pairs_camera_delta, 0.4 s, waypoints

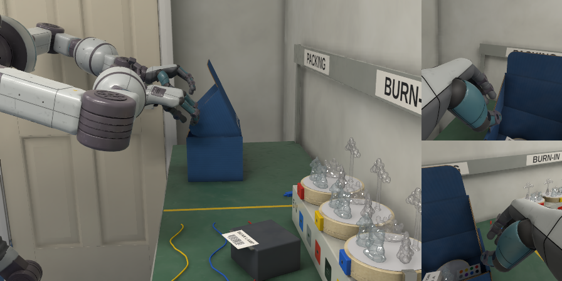R -73 -73 1527, 50 59 63, 81 -7 -58, 28, tips 25 33 154, 30 83 155, 6 79 154. L -92 -186 1782, 68 71 -21, -71 55 -44, 27, tips 23 -33 153, 29 -84 155, 6 -79 154. Base. Camera 538, -2 -97 -25

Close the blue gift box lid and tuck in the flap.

R: position x=+29 y=-17 z=-12 rotation rx=-6.5 ry=-14.8 rz=+7.6 grip=+31 thumb thumb_x=-3 thumb_y=-16 thumb_z=+0 index index_x=+0 index_y=+15 index_z=+0 middle middle_x=+0 middle_y=+19 middle_z=+1 | L: position x=+0 y=-59 z=-68 rotation rx=+14.3 ry=+3.8 rz=-1.4 grip=+27 thumb thumb_x=-1 thumb_y=+12 thumb_z=+0 index index_x=+1 index_y=-11 index_z=+0 middle middle_x=+0 middle_y=-16 middle_z=+0
